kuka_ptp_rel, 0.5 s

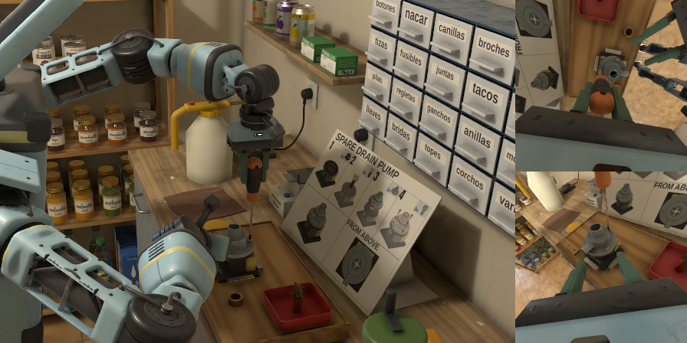R joints 73 54 -86 130 -148 38 44, 420 -78 151, 54 65 -53, 77 -64 1, 56. L joints 117 1 -108 59 -64 87 142, 521 -6 268, -1 0 -100, -100 4 1, 32. Torso joints 518. Base. Camera 79 -1225 877, 32 85 -42, 94 -33 3

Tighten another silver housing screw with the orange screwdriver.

R: PTP_REL {A1 0.09, A2 -0.04, A3 0.00, A4 -0.08, A5 0.10, A6 -0.02, A7 -0.05}
L: PTP_REL {A1 -1.23, A2 0.49, A3 1.78, A4 0.70, A5 -2.27, A6 0.47, A7 -17.86}
L: GRIP(0.0)
